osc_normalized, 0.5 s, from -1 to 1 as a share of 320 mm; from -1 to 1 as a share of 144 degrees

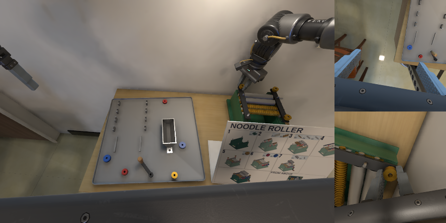R 605 -410 151, 0 0 -100, 93 37 0, 24. L 420 400 396, 0 0 -100, -17 -98 0, 110. Base. Head -3 56. Camera 121 -4 669, 56 -3 -83, -5 -100 0

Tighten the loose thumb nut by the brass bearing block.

[-0.002, 0.000, -0.001, 0.000, 0.000, -0.226, 0.79, 0.000, 0.000, 0.000, 0.000, 0.000, 0.000, -1.00, 0.000, 0.000, 0.000, 0.000, 0.000]
